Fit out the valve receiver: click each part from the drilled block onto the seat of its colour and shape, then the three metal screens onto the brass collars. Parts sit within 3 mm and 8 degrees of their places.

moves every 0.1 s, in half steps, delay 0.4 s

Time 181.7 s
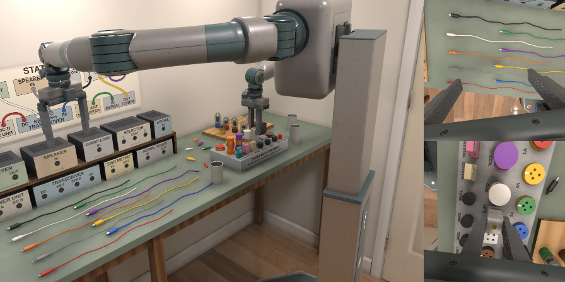C521 R546664680500600500430500571028e616577725 L386611541500600500550500586128e447534481

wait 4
R503498500500500500510
R503498500500500500509
hold
R501488499
R501468499
R500444506
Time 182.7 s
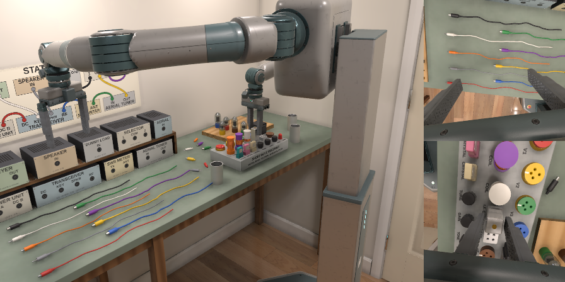C521 R546664681500600500430500571037e616577725 L386611541500600500550500586128e447534481

R502424516
R502426544
R503442579
R503466613
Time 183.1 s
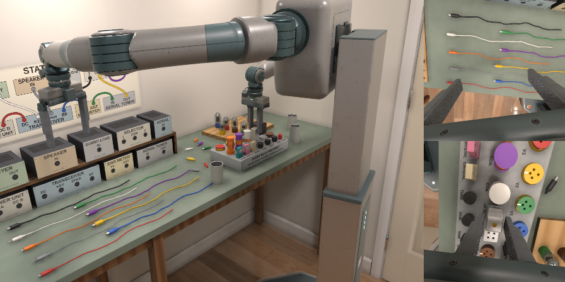C521 R546660681500600500430500571037e616576726 L386611541500600500550500586128e447534481

R505488634
R505502646
R505512648500502500503
R504516650
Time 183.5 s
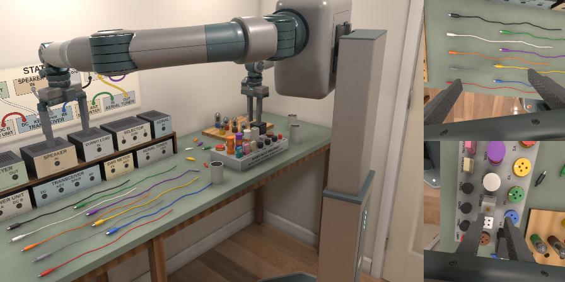C521 R546651690500600500430500571037e621568728 L386612541500600500550500586128e447534481

R504518650
R505518651501500501500
R504518650
R505518648
